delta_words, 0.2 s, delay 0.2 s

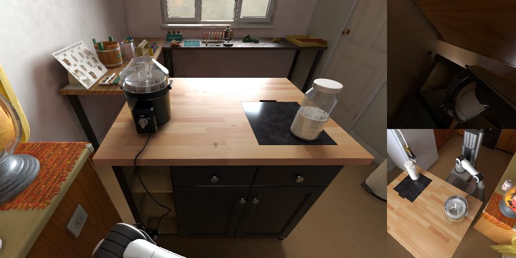R -226 1066 407, 77 44 47, -64 42 65, 22, tips 21 43 176, 34 87 178, 10 86 178, -14 60 80, -31 59 72. Base. Head 0 38. Camera 1398, 0 61 79, 100 0 0

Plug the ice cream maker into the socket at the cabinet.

R right 12 up 35 near 11 cw 2 close 15t505540484i497480493m498482492r500500500l500500500
